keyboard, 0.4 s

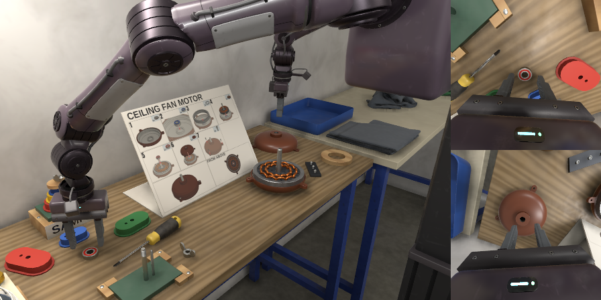R 209 438 1335, 0 100 -1, -22 -1 -98, 36. L -310 535 683, 0 100 1, -99 0 -16, 49. Base. Camera 577, 0 41 91, 100 -1 0

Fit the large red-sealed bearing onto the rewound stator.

R> d1 f4 L> a1
